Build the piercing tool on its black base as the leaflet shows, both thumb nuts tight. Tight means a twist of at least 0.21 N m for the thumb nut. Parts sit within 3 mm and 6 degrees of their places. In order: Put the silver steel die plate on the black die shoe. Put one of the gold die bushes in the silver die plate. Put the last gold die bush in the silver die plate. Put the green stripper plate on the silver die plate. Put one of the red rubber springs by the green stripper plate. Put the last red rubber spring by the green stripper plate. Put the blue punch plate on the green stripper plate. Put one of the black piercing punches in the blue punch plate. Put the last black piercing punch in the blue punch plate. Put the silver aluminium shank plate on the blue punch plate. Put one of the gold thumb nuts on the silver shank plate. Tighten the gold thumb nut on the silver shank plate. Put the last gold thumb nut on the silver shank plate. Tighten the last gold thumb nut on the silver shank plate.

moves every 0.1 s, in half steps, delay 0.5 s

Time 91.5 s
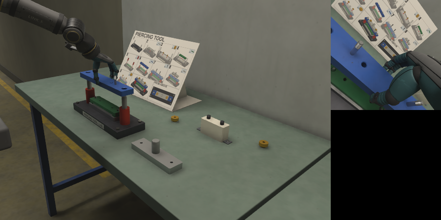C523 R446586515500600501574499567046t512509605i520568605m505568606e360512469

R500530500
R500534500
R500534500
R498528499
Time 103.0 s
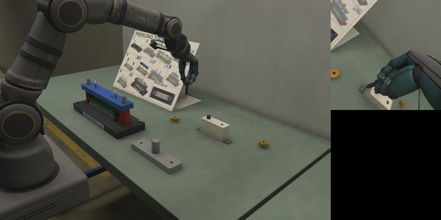C523 R518578498501600500573499568007t513527604i520547605m506545605e446516425

R361482546t500506498i499496498m500497498
R361484544t500507498m500496498
R359488543t501508497i498495498
R360492541t501510497
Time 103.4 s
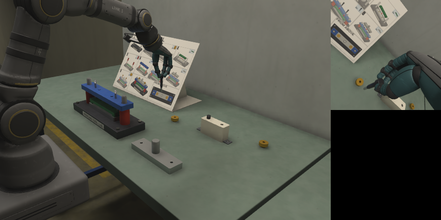C523 R496575506501600500573499568007t513527604i520547605m505545605e435512424

R363498540
R372506537t501509497m500495498
R388518530i499494498
R408528524
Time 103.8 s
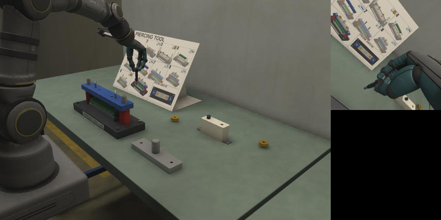C523 R473573514501600500573500568007t513527604i520547605m505545604e428510422

R437538515
R460538508502500501500
R482530503t500506499i499496499m499497499
hold
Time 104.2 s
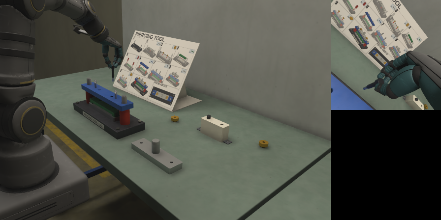C523 R451572520501600500573500568007t513527604i520548605m505545605e424510423

hold
Rt500507498
hold
hold
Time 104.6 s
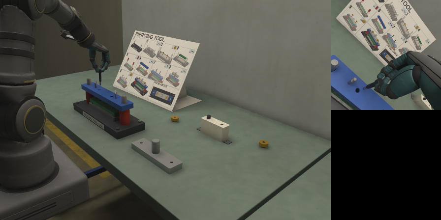C523 R440578523500600500573500568007t513527604i520547605m506545605e423511427

hold
hold
R504498498
hold
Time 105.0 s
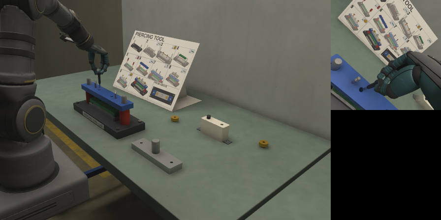C523 R439580523500600501573499568007t513527605i520547606m505545605e423511427

hold
hold
R503498499
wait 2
R497502501
